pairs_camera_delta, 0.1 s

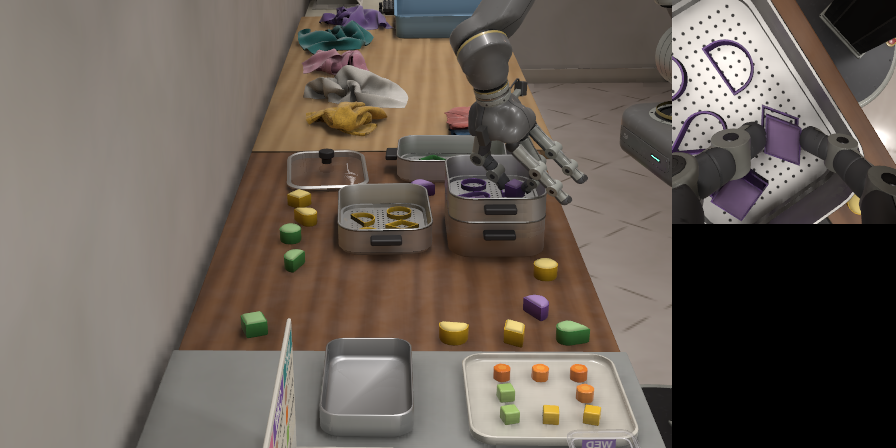R 319 -78 1896, 29 77 56, 77 15 -62, 25, tips 0 -26 176, 30 114 166, 0 22 178, -30 113 167. Base. Camera 788, -2 -92 -39

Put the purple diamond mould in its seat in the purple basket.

position x=+1 y=+4 z=+2 grip=-15 thumb thumb_x=+0 thumb_y=+5 thumb_z=-2 index index_x=+0 index_y=+0 index_z=+0 middle middle_x=+0 middle_y=-7 middle_z=-2 ring ring_x=+0 ring_y=+0 ring_z=+0
